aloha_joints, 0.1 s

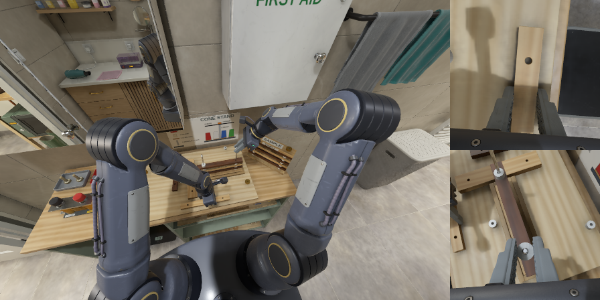R joints -7 27 -18 98 30 53 76, 499 -168 201, 15 55 -82, 97 -25 0, 18. L joints -35 52 -7 118 -4 14 124, 344 -23 28, 0 -21 -98, -100 0 0, 25. Torso joints 513. Base. Camera 49 -17 743, 63 -13 -76, -20 -98 0
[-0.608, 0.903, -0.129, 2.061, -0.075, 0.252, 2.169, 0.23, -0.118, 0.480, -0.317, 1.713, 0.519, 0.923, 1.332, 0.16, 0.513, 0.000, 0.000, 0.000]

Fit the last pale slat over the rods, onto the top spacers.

[-0.608, 0.904, -0.129, 2.060, -0.075, 0.253, 2.169, 0.15, -0.068, 0.546, -0.292, 1.742, 0.566, 0.845, 1.246, 0.09, 0.513, 0.000, 0.000, 0.000]
